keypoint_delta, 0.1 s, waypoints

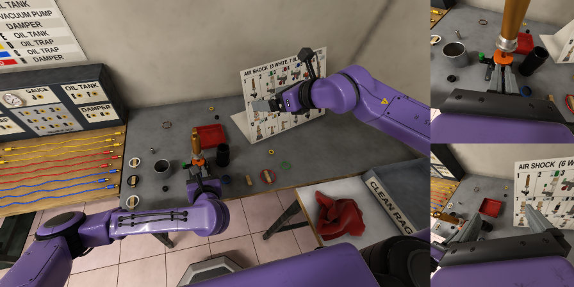R 157 363 440, -48 62 62, 79 0 61, 94. L -49 559 305, -17 50 85, 98 0 20, 9. Base. Camera 651, 0 80 60, 100 0 0

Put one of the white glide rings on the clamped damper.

R500500500 L496500511507500501498500501 B499500500
